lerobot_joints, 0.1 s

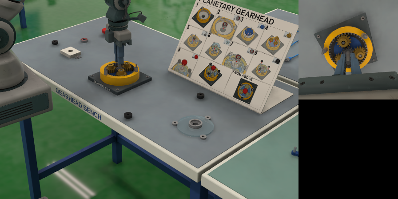R joints 10 28 5 123 -5 29 7, 474 -42 82, 0 0 -100, -16 -99 0, 11. Torso joints 573. Base. Camera -394 -1373 843, 52 69 -50, 80 -60 1
{"j1.pos": 10.0, "j2.pos": 28.0, "j3.pos": 4.9, "j4.pos": 122.7, "j5.pos": -4.5, "j6.pos": 29.3, "j7.pos": 7.3, "grip.pos": 10, "t1.pos": 573.3, "forward.pos": 0.0, "left.pos": 0.0, "turn_left.pos": 0.0}

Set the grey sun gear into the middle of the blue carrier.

{"j1.pos": 9.8, "j2.pos": 28.5, "j3.pos": 4.7, "j4.pos": 122.8, "j5.pos": -4.6, "j6.pos": 28.5, "j7.pos": 7.3, "grip.pos": 0, "t1.pos": 573.4, "forward.pos": -0.2, "left.pos": 0.0, "turn_left.pos": 0.0}
